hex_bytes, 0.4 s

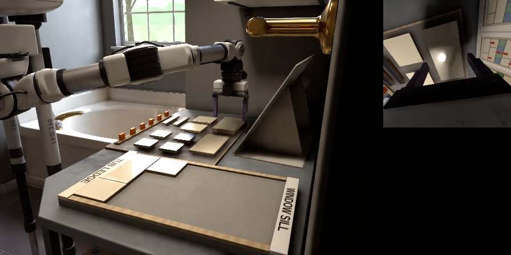R 134 278 1021, -1 100 0, 92 1 -40, 93. Base. Camera 339, 0 30 95, 100 0 0

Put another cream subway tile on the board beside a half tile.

7FF8018C3800800800268800800800
